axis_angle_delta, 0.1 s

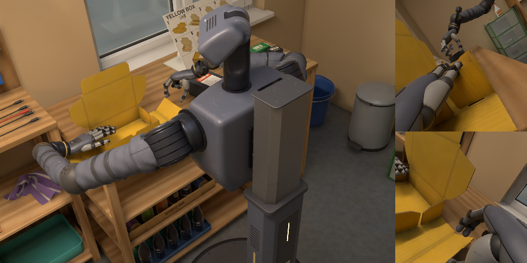R 569 -133 87, 5 38 -92, 84 49 25, 45, tips 15 17 124, 23 77 125, 6 77 125, -10 40 66, -22 39 59. L 559 231 1, -7 -55 -83, -6 84 -54, 30, tips 56 -103 75, 27 -143 97, 5 -153 102, -18 -145 98, -40 -124 84. Base. Camera -693 670 1064, 64 -46 -62, -62 -78 -6

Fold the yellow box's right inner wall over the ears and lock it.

right position: 0.2 -1.2 -0.5; rotation: 0.49 0.54 -0.69 8.7; gripper: 4.6; thumb: 0.0 0.0 0.0; index: 0.0 0.0 0.0; middle: 0.0 0.0 0.0; ring: 0.0 0.0 0.0; little: 0.1 0.1 0.0
left position: -0.3 0.1 -1.8; rotation: 0.73 0.68 -0.06 1.6; gripper: 3.5; thumb: 0.5 0.5 0.4; middle: 0.0 0.0 0.0; ring: 0.0 0.0 0.0; little: 0.0 0.6 0.6
base: 0.0 0.0 0.0
